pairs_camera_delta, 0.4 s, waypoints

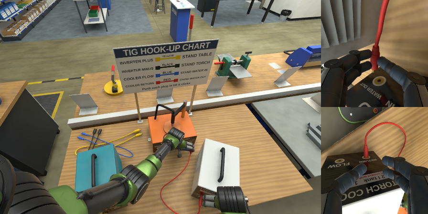R 222 429 655, -29 50 82, -92 -37 -10, 26, tips 0 -22 145, 12 21 146, -12 21 146. L 195 279 969, 71 44 54, -69 33 64, 8, tips 0 13 144, 12 -13 146, -12 -11 146. Base. Camera 978, 0 -67 -74

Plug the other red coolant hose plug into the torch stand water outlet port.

R: position x=+0 y=+0 z=-1 rotation rx=-0.4 ry=+0.4 rz=-0.1 grip=-1 thumb thumb_x=+0 thumb_y=+0 thumb_z=+0 index index_x=+0 index_y=+0 index_z=+0 middle middle_x=+0 middle_y=+0 middle_z=+0 | L: position x=+3 y=-3 z=+5 rotation rx=-0.1 ry=-5.6 rz=-6.8 grip=-8 thumb thumb_x=+0 thumb_y=-22 thumb_z=-11 index index_x=+0 index_y=+18 index_z=-8 middle middle_x=+0 middle_y=+19 middle_z=-8
